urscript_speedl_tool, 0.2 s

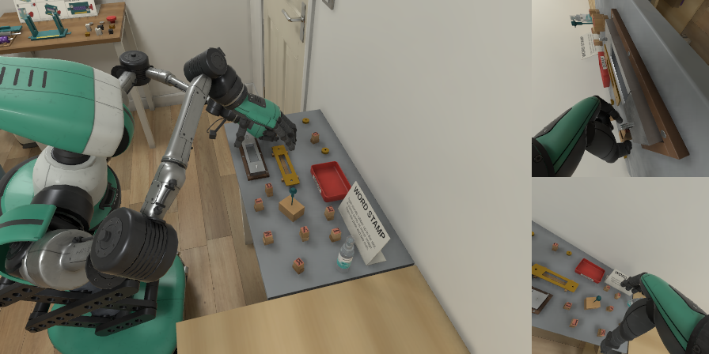R -11 489 586, 0 100 0, 100 0 10, 96, tips 15 -12 123, 21 106 124, 4 106 125, -13 107 122, -28 104 102. L 12 743 927, 64 60 47, -59 1 80, 21, tips 15 -21 124, 15 -72 126, 7 -44 74, -10 -40 66, -21 -39 60. Camera 765, -1 72 69, 100 1 0

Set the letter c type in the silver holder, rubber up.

speedl(in_tool([0.000, 0.000, 0.000, 0.00, 0.00, 0.00]), a=5) # right
rq_move(0) # right
set_thumb([0.000, 0.000, 0.000]) # right
set_index([0.000, 0.000, 0.000]) # right
set_middle([0.000, 0.000, 0.000]) # right
set_ring([0.000, 0.000, 0.000]) # right
set_little([0.000, 0.000, 0.000]) # right
speedl(in_tool([0.018, 0.002, 0.010, 0.00, 0.00, 0.00]), a=5) # left
rq_move(198) # left
set_thumb([0.000, 0.000, 0.000]) # left
set_index([0.000, 0.000, 0.000]) # left
set_middle([0.000, 0.000, 0.000]) # left
set_ring([0.000, 0.000, 0.000]) # left
set_little([0.000, 0.000, 0.000]) # left
